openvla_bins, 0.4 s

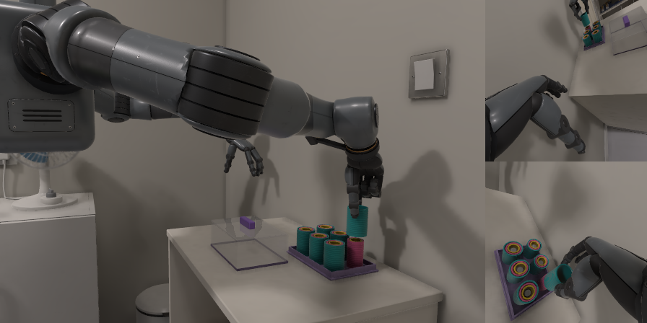R 250 100 808, -1 99 11, 54 -9 84, 25, tips 16 16 124, 25 68 125, 6 45 64, -14 42 57. L -6 33 1304, -1 99 11, -86 -7 50, 96, tips 17 13 122, 29 -106 123, 6 -107 125, -18 -107 121. Camera 319, 1 -99 -10

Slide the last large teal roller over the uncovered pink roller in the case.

128 129 131 128 128 128 24 128 128 128 128 128 128 128 128 128 128 128 128 128 128 128 128 128 128 255 128 128 128 128 128 128 128 128 128 128 128 128
